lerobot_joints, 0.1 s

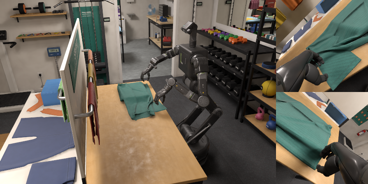R joints -8 67 -11 128 36 -59 43, 366 -331 863, 0 0 -100, 100 4 0, 30, tips 15 25 124, 21 70 126, 4 69 126, -13 70 122, -27 72 109. L joints 5 35 -23 134 15 -89 37, 362 199 867, 0 0 -100, -100 4 0, 35, tips 15 -21 124, 21 -72 125, 4 -72 125, -13 -72 122, -27 -75 110. Torso joints 327. Base. Camera 869 1871 1837, -17 -88 -44, -98 20 -3
{"right_j1.pos": -8.1, "right_j2.pos": 67.1, "right_j3.pos": -10.6, "right_j4.pos": 127.6, "right_j5.pos": 35.6, "right_j6.pos": -59.4, "right_j7.pos": 42.9, "right_grip.pos": 31, "right_thumb_x.pos": 14.6, "right_thumb_y.pos": 24.9, "right_thumb_z.pos": 124.0, "right_index_x.pos": 20.7, "right_index_y.pos": 69.8, "right_index_z.pos": 125.6, "right_middle_x.pos": 4.1, "right_middle_y.pos": 69.1, "right_middle_z.pos": 125.6, "right_ring_x.pos": -12.7, "right_ring_y.pos": 69.9, "right_ring_z.pos": 121.7, "right_little_x.pos": -27.4, "right_little_y.pos": 72.3, "right_little_z.pos": 109.4, "left_j1.pos": 5.5, "left_j2.pos": 34.9, "left_j3.pos": -22.7, "left_j4.pos": 134.2, "left_j5.pos": 14.7, "left_j6.pos": -88.7, "left_j7.pos": 36.8, "left_grip.pos": 37, "left_thumb_x.pos": 15.1, "left_thumb_y.pos": -21.3, "left_thumb_z.pos": 124.3, "left_index_x.pos": 20.9, "left_index_y.pos": -71.5, "left_index_z.pos": 125.1, "left_middle_x.pos": 4.3, "left_middle_y.pos": -71.6, "left_middle_z.pos": 124.9, "left_ring_x.pos": -12.9, "left_ring_y.pos": -71.9, "left_ring_z.pos": 121.9, "left_little_x.pos": -27.3, "left_little_y.pos": -74.8, "left_little_z.pos": 109.6, "t1.pos": 326.5, "forward.pos": 0.0, "left.pos": 0.0, "turn_left.pos": 0.0}

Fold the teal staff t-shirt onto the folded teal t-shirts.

{"right_j1.pos": -8.1, "right_j2.pos": 67.1, "right_j3.pos": -10.7, "right_j4.pos": 127.6, "right_j5.pos": 35.6, "right_j6.pos": -59.4, "right_j7.pos": 42.9, "right_grip.pos": 31, "right_thumb_x.pos": 14.9, "right_thumb_y.pos": 24.0, "right_thumb_z.pos": 124.2, "right_index_x.pos": 20.7, "right_index_y.pos": 69.6, "right_index_z.pos": 125.6, "right_middle_x.pos": 4.0, "right_middle_y.pos": 69.0, "right_middle_z.pos": 125.7, "right_ring_x.pos": -12.7, "right_ring_y.pos": 70.4, "right_ring_z.pos": 121.7, "right_little_x.pos": -27.2, "right_little_y.pos": 71.6, "right_little_z.pos": 109.4, "left_j1.pos": 2.2, "left_j2.pos": 35.5, "left_j3.pos": -23.4, "left_j4.pos": 134.7, "left_j5.pos": 13.0, "left_j6.pos": -85.8, "left_j7.pos": 36.9, "left_grip.pos": 37, "left_thumb_x.pos": 15.2, "left_thumb_y.pos": -21.2, "left_thumb_z.pos": 124.4, "left_index_x.pos": 20.9, "left_index_y.pos": -71.5, "left_index_z.pos": 125.1, "left_middle_x.pos": 4.0, "left_middle_y.pos": -72.1, "left_middle_z.pos": 125.4, "left_ring_x.pos": -12.4, "left_ring_y.pos": -72.0, "left_ring_z.pos": 122.2, "left_little_x.pos": -28.0, "left_little_y.pos": -73.9, "left_little_z.pos": 109.4, "t1.pos": 326.5, "forward.pos": -0.2, "left.pos": 0.0, "turn_left.pos": 0.0}
